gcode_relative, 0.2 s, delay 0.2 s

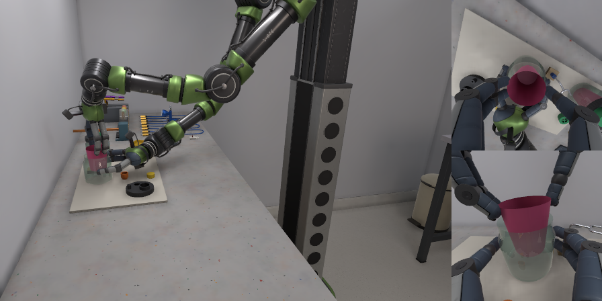R 683 71 906, 97 17 -17, 17 -99 0, 79, tips 0 -48 145, 12 48 146, -12 48 146. L 689 69 970, 0 -1 -100, 39 -92 0, 54, tips 0 36 146, 12 -35 147, -12 -35 147. Base. Camera 583 1108 1312, -28 -90 -33, -96 28 3

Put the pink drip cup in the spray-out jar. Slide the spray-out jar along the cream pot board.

T1 G91 G1 X0.0 Y0.0 Z0.0 A0.0 B0.0 C0.0 S64.0
T2 G91 G1 X0.0 Y0.0 Z0.0 A0.0 B0.0 C0.0 S39.4
